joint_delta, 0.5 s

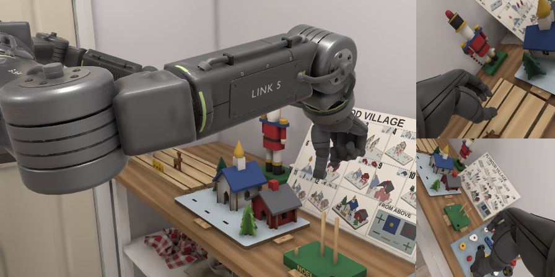R joints 68 82 -61 98 101 -63 -22, 501 -400 1047, 0 0 -100, 83 56 0, 24, tips 13 14 91, 14 65 91, 5 36 62, -9 34 55, -18 33 50. L joints 86 73 -105 102 62 -37 36, 542 360 919, 3 0 -100, -99 13 -3, 20, tips 13 -23 105, 19 -56 106, 5 -56 106, -8 -34 55, -18 -33 50. Torso joints 742. Base. Camera 114 -908 1280, 35 90 -27, 93 -38 -4

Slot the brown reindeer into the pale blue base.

R500500500500499500500501t500500500i500500500m500500500r500500500l500500500 L442518508419425526624499t500500500i500500500m500500500r500500499l501500500 B500500500
